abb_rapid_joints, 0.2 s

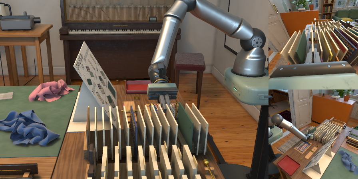R joints 1 56 32 101 81 43 29, 511 407 109, -5 94 -34, 100 6 2, 4. Torso joints 525. Base. Camera 689 1434 575, -5 -93 -35, -100 6 1
MoveAbsJ [1.4,56.3,31.7,101.2,80.7,42.6,28.7], vmax, fine, tool0;
g_MoveTo 4.2;
Set_torso [524.9];
Set_base [0.0,0.0,0.0];

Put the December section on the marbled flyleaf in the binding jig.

MoveAbsJ [1.4,55.6,31.8,103.0,79.9,43.1,29.3], vmax, fine, tool0;
g_MoveTo 0.0;
Set_base [0.0,0.2,0.0];
